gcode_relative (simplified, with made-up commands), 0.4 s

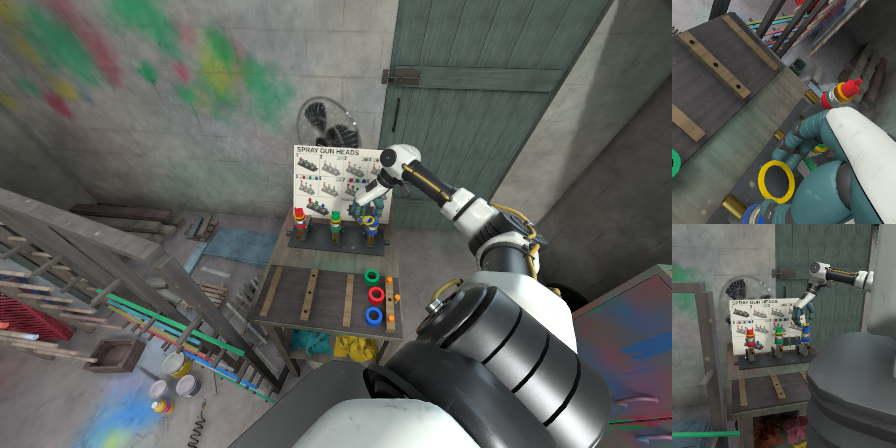R 405 -487 1008, -8 -8 -99, 59 80 -11, 35, tips 15 21 124, 24 71 126, 7 71 125, -10 41 61, -21 40 55. Base. Head -40 45. Camera 54 -58 1538, 54 -45 -71, -64 -77 0

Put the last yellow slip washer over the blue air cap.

G91 G1 X11.6 Y-32.8 Z-2.1 A-1.3 B1.8 C0.0 S19.5
